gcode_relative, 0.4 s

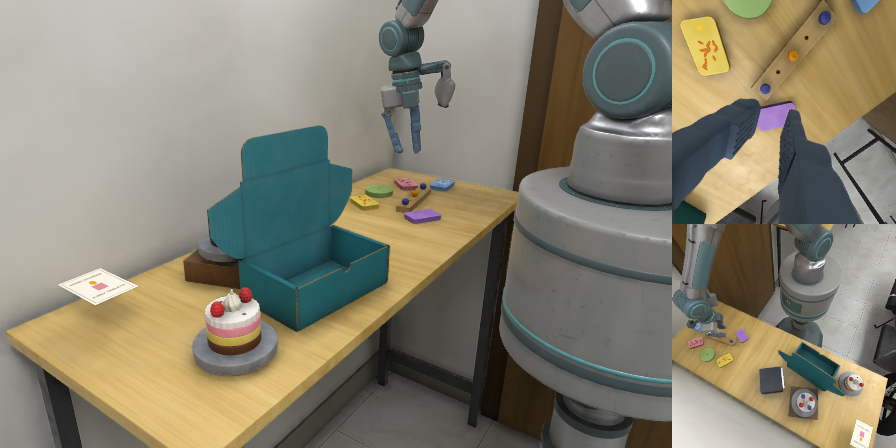R 541 -115 156, -13 -11 -99, -67 -73 16, 24. Camera -242 799 434, 70 -61 -37, -65 -76 1

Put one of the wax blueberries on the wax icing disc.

G91 G1 X27.8 Y-72.9 Z-56.4 A-0.5 B0.5 C2.8 S24.1
